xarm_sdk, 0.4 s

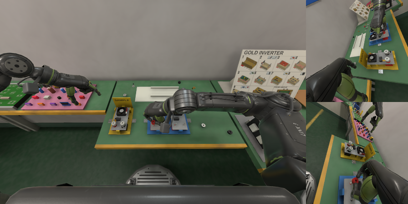R 343 0 58, -1 1 -100, 50 87 0, 8, tips 17 29 107, 18 58 109, 6 45 63, -11 43 56, -22 41 51. L 419 304 146, 0 0 -100, -58 82 0, 59, tips 15 4 124, 15 -97 125, 7 -44 74, -10 -40 66, -21 -39 59. Base. Head 0 50. Camera 99 1 500, 64 0 -77, 0 -100 0
right.set_servo_cartesian([343.4, 0.1, 58.4, 180.0, -0.8, 150.1])
right.set_gripper_position(70)
right.move_thumb(17.5, 28.6, 107.1)
right.move_index(18.2, 58.1, 108.7)
right.move_middle(6.4, 45.1, 62.9)
right.move_ring(-10.6, 42.6, 55.8)
right.move_little(-22.0, 41.5, 50.9)
left.set_servo_cartesian([419.1, 304.2, 146.3, -179.8, -0.1, -144.7])
left.set_gripper_position(523)
left.move_thumb(14.6, 3.5, 124.1)
left.move_index(14.8, -97.3, 125.1)
left.move_middle(6.6, -43.7, 74.1)
left.move_ring(-10.1, -40.2, 65.7)
left.move_little(-21.4, -39.1, 59.3)
base.move(0.0, 0.0, 0.0)
head.move(-0.1, 50.0)

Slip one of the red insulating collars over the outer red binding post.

right.set_servo_cartesian([343.0, -0.9, 48.0, 179.8, -0.4, 150.1])
right.set_gripper_position(0)
right.move_thumb(17.1, 31.4, 104.5)
right.move_index(19.5, 51.6, 105.6)
right.move_middle(6.4, 44.9, 63.1)
right.move_ring(-10.8, 42.8, 55.5)
right.move_little(-21.4, 41.0, 51.3)
left.set_servo_cartesian([419.1, 304.2, 146.1, -179.9, -0.1, -144.7])
left.set_gripper_position(526)
left.move_thumb(14.7, 4.3, 124.1)
left.move_middle(6.6, -43.8, 73.6)
left.move_ring(-10.1, -40.3, 65.7)
left.move_little(-21.1, -39.0, 59.4)
base.move(0.0, -0.1, 0.0)
